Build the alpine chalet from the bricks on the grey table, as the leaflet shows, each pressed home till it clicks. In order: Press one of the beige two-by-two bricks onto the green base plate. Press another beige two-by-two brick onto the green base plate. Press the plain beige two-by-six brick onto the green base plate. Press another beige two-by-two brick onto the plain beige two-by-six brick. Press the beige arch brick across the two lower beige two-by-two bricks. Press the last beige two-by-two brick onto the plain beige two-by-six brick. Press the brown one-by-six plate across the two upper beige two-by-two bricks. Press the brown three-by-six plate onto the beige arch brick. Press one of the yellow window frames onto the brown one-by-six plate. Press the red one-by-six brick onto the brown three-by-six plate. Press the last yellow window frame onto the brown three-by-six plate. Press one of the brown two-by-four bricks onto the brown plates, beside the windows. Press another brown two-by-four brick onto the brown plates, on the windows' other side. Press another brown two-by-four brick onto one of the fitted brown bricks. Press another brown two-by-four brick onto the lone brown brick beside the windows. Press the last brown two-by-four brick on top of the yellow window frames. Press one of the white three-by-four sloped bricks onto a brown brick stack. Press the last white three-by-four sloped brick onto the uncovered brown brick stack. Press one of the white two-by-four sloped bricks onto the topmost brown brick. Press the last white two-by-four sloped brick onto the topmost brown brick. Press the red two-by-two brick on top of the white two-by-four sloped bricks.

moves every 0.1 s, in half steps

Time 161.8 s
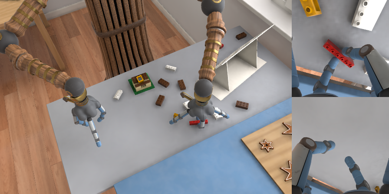C554 R403766412500600500594500535041t500469679i646500658m500530678r354500658e318676470 L537790420500600500494500600017t500518679i644500659m500481679r354500658e557682516

Lt500495500m500505500
Lt500495500m500505500
Lt500498499m500504498
Lt500492495i499500501m500513492r505500504
Lt500486491i495500504m500521486r507500506
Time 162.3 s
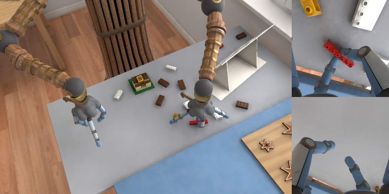C554 R403766412500600500594500535041t500469679i646500658m500530678r354500658e318676470 L537790420500600500494500600011t500515679i644500660m500485678r357500660e557682516

L500496504t500484490i491500507m500522485r508500506
L500484504i491500507m500522486r508500506
L496472508i492500506r508500506
L481454521500498500500i492500505r508500505
L467442539500496500500i492500505r508500505
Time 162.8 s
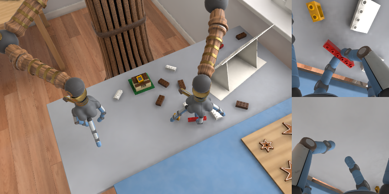C554 R403766412501600500594500535041t500469679i646500658m500530678r354500658e317676470 L534783423500600500493500600009t500514678i630500670m500485678r369500669e561680518

L446444557500494500500i493500505r508500505e539480523
L430454572502492502500i492500505r508500505e535486523
L420468582502490502500i496500502r509500505e527498523
L418476584502490500500i501500499r508500504e519506523
L416478586502490500500i500500499e510510516
